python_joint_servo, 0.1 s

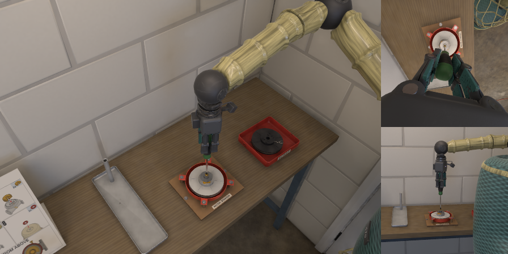R joints 115 37 74 109 109 84 -146, 678 -81 251, 0 0 -100, -56 83 0, 28. Torso joints 698. Base. Camera 462 503 1042, 28 -59 -76, -91 -42 0
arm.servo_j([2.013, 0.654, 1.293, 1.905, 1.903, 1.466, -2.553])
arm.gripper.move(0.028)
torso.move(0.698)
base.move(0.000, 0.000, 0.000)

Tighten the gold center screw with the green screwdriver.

arm.servo_j([2.033, 0.650, 1.260, 1.907, 1.913, 1.442, -2.280])
arm.gripper.move(0.000)
